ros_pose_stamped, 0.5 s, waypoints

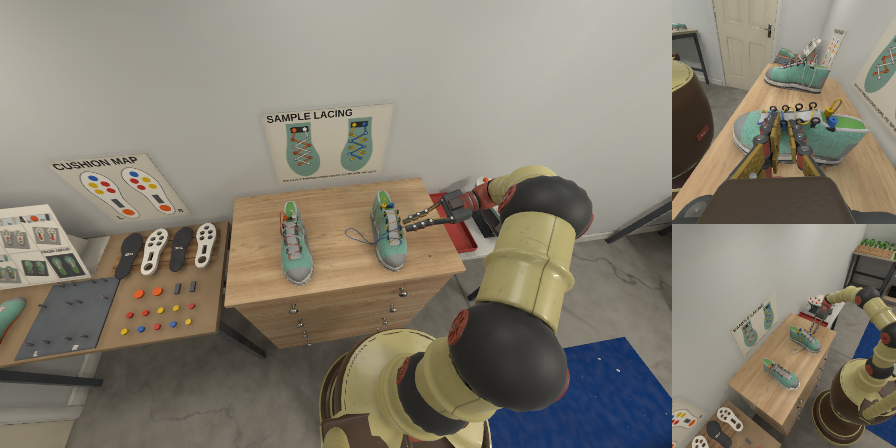R 475 -131 1062, -1 92 -40, 97 11 23, 12. Camera 45 184 1729, 57 -9 -82, -16 -99 0
pose: {position: {x: 0.4746, y: -0.1310, z: 1.0617}, orientation: {x: -0.509, y: -0.665, z: -0.430, w: 0.338}}
gripper: {position: 0.0120}

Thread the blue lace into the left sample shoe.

pose: {position: {x: 0.4739, y: -0.1205, z: 1.0572}, orientation: {x: -0.507, y: -0.663, z: -0.433, w: 0.340}}
